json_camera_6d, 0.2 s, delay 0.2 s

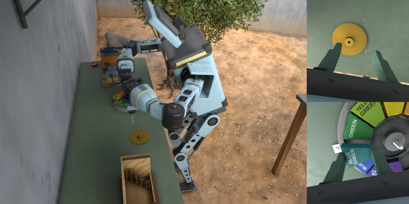R -167 -7 1680, 1 79 61, -15 -60 78, 49. L -120 85 1423, 0 80 60, -14 -60 79, 62. Base. Camera 1071, -1 -80 -61
{"right": {"position": [-0.167, -0.007, 1.680], "rotation": [-0.988, 0.105, -0.112, -0.152, -0.602, 0.784], "gripper": 0.049}, "left": {"position": [-0.120, 0.085, 1.423], "rotation": [-0.990, 0.086, -0.114, -0.143, -0.598, 0.788], "gripper": 0.062}, "base": [0.000, 0.000, 0.000]}

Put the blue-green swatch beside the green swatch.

{"right": {"position": [-0.168, 0.002, 1.688], "rotation": [-0.988, 0.104, -0.110, -0.151, -0.603, 0.784], "gripper": 0.038}, "left": {"position": [-0.120, 0.085, 1.423], "rotation": [-0.990, 0.086, -0.114, -0.143, -0.599, 0.788], "gripper": 0.062}, "base": [0.000, 0.000, 0.000]}
